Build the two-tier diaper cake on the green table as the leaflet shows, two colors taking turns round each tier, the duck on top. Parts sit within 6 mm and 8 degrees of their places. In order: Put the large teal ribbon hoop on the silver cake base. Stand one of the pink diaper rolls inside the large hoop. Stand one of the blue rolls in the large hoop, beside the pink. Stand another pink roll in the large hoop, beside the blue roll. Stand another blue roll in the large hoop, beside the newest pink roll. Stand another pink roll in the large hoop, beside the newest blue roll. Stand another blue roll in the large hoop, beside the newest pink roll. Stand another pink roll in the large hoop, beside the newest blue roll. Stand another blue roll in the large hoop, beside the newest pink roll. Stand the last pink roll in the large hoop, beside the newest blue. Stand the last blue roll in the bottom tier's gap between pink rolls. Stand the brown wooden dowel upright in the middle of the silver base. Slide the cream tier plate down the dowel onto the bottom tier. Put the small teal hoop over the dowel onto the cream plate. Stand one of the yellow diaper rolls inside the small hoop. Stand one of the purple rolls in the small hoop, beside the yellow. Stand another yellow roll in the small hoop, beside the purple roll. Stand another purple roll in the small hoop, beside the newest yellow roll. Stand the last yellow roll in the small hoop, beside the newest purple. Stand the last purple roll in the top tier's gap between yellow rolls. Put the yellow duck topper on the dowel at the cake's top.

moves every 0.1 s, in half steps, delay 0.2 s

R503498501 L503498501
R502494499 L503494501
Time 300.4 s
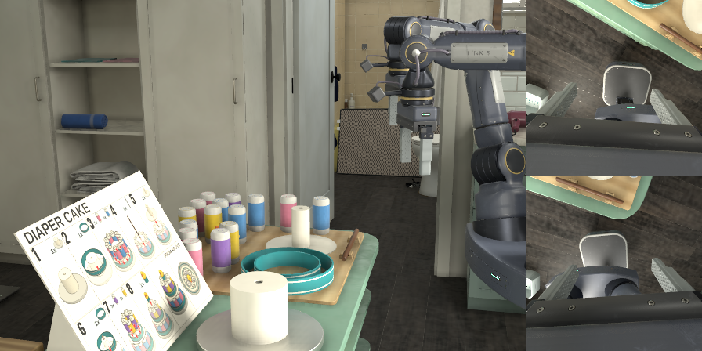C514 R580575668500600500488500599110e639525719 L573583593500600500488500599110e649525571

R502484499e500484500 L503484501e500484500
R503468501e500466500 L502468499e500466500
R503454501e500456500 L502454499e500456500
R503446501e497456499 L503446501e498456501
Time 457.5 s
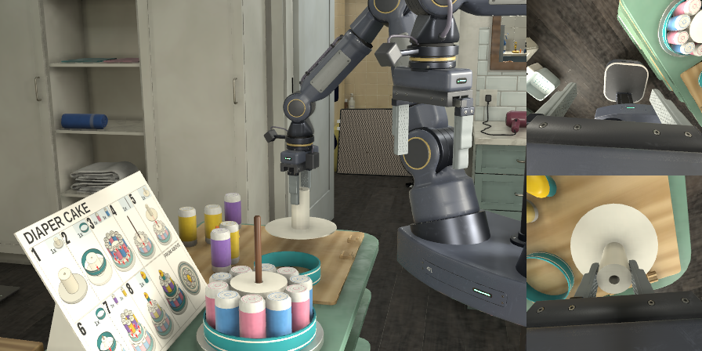C514 R518611654500600500552500586043e575499637 L557557490500600500450500586110e634499499

R484438411500486500500
R482450401500484500500
R482458397498484501500
R481462395498484501500
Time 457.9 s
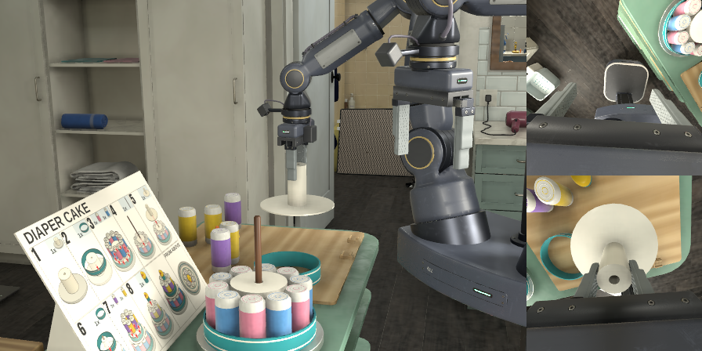C514 R514596637500600501542499591043e581496632 L557557490500600500450500586110e634499499

R479464396498484501500
R479464396499484498500
R479464396499484498500
R480464398498484501500
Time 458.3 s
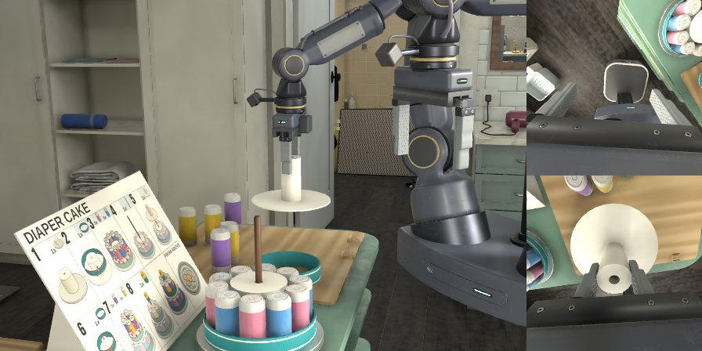C514 R510588614500600500531500595043e577498636 L557557490500600500450500586110e634499499

R482464397498484501500e419530528
R481464395498484501500
R479464396498484501500
R482464397500482500500
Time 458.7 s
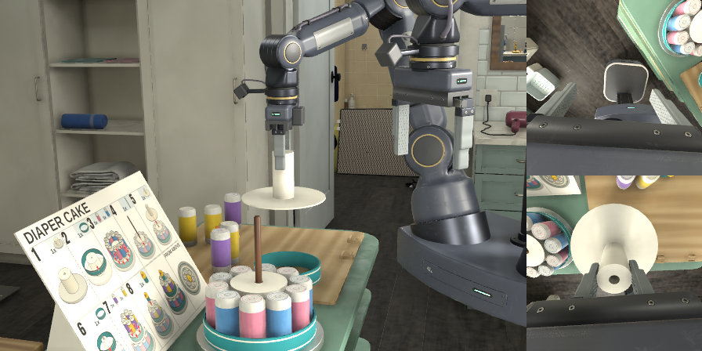C514 R505580592500600500519500598043e560504642 L557557490500600500450500586110e635499499

R482464397500484500500
R481464395498484501500
R482464397498484501500
R482464397501484502500
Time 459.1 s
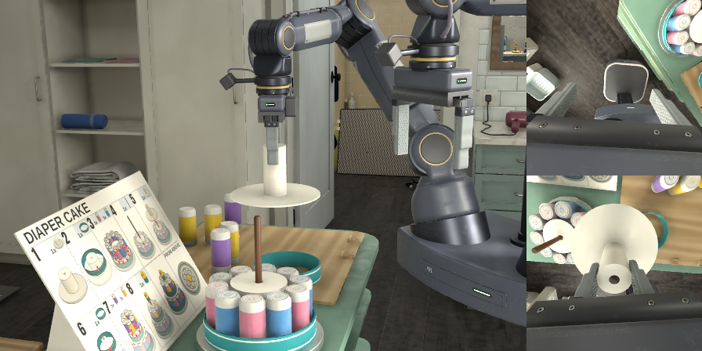C514 R500573569500600500507500600043e539512634 L557557490500600500450500586110e635499499

R481468395501484502500e440538406
R481482399498486501500
R483500414498490501500
R490516441
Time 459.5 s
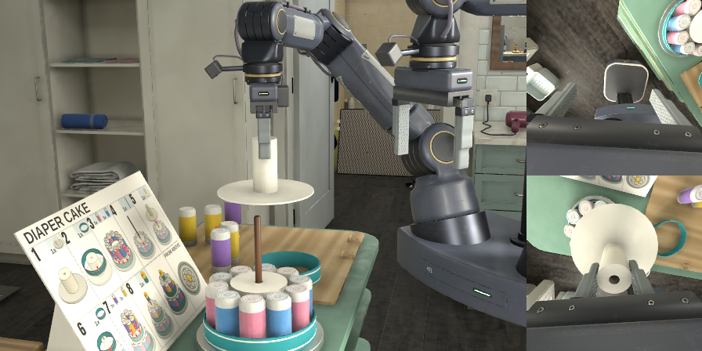C514 R496566546500600500495500600043e527520614 L557557490500600500450500586110e635498499

R496524469
R499518492
hold
hold
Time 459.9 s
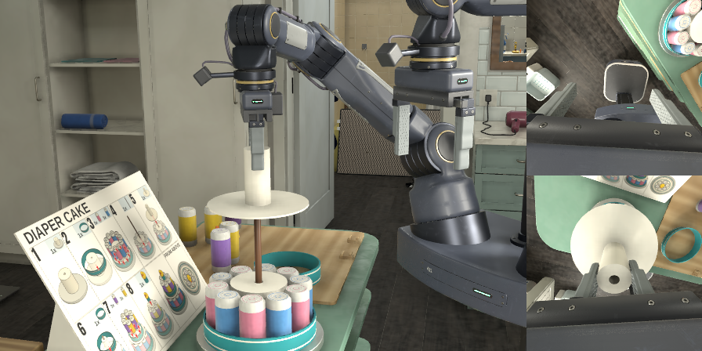C514 R494569535500600500492500600043e524523606 L557557490500600500450500586110e635498499

hold
hold
R503504501
R503508501
R501510502
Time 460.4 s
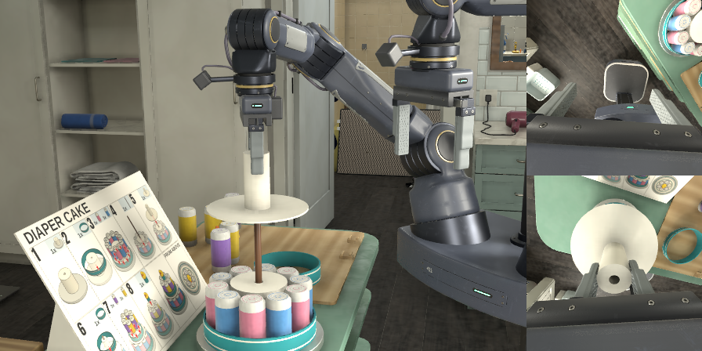C514 R494570535500600500492500600043e524523607 L557557490500600500450500586110e635498499

R501510502
R503510501
R503510501
R502510504
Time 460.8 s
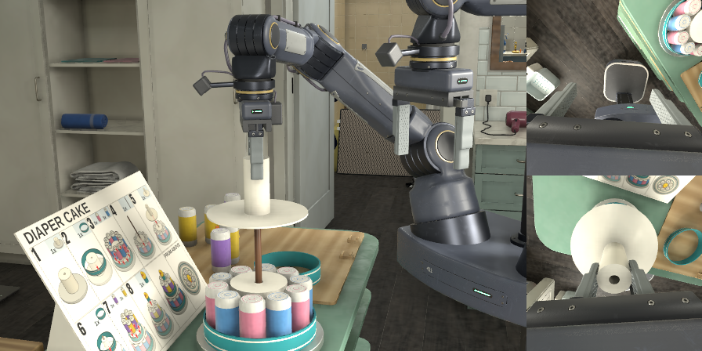C514 R494573535500600500492500600043e524524607 L557557490500600500450500586110e635498499

R502510504
R503508501
R503508501
R503506501
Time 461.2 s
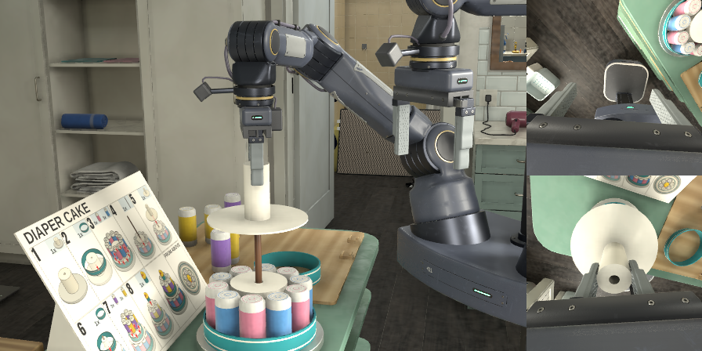C514 R494575535500600500492500600043e523524608 L557557490500600500450500586110e635498499

hold
hold
hold
R501518502
R501540502e486516504
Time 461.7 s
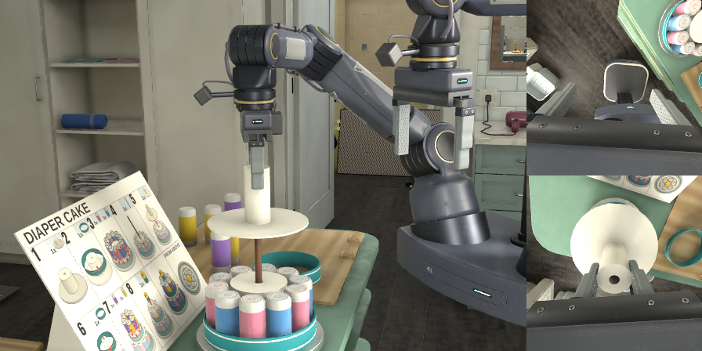C514 R494576535500600500492500600043e523524608 L557557490500600500450500586110e635498499

R501552502e483520505
R501556502
R502558499
R503558501
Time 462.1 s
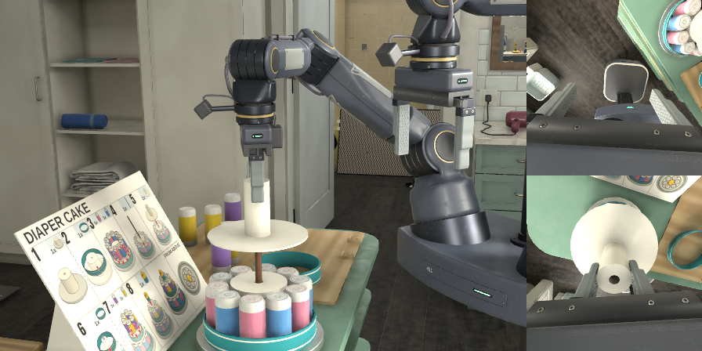C514 R493585535500600500492500600043e520528609 L557557490500600500450500586110e635498499

R503554501
R503550501
R503542501e487522499
R501528502
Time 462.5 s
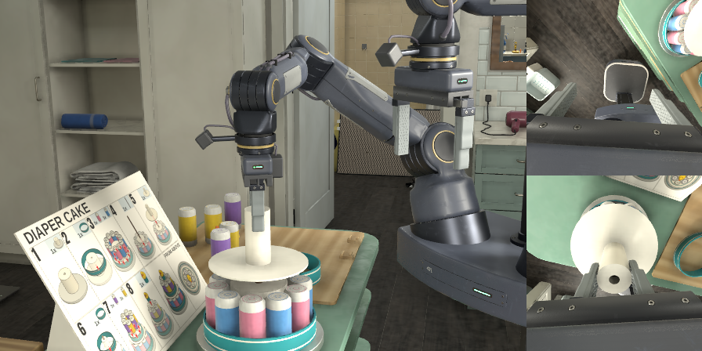C514 R494598535500600500492500600043e518531609 L557557490500600500450500586110e635498499

R501514502
hold
hold
hold
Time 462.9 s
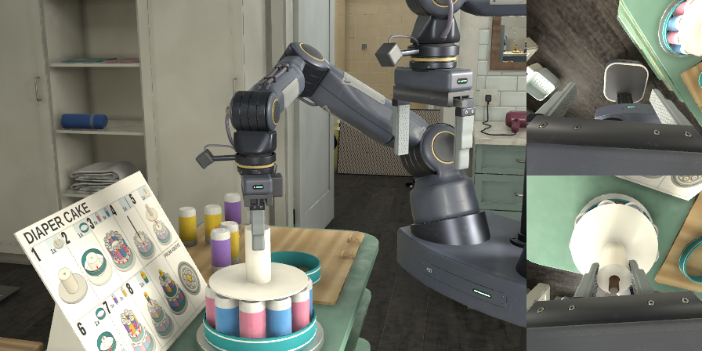C514 R493603535500600500492500600043e517533609 L557557490500600500450500586110e635499499

R503498501500500500511
hold
hold
hold
hold
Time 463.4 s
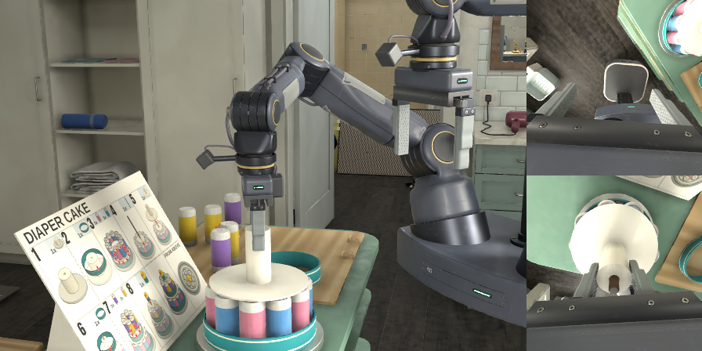C514 R494603535500600500492500600054e517533609 L557557490500600500450500586110e635499499

hold
R503476501
R503450501
R503428501
R502424504500500500470
